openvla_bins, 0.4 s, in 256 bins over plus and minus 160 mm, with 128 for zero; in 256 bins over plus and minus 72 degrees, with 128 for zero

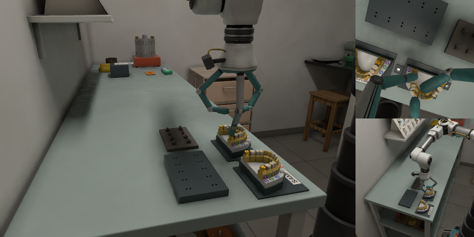R 128 30 600, 1 93 36, -6 -36 93, 9, tips 0 1 199, 13 8 146, -14 8 146. Base. Camera 311, -1 -93 -36

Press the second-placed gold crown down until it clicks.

129 134 131 128 128 128 12 128 128 128 128 128 128 128 128 128 128 128 128
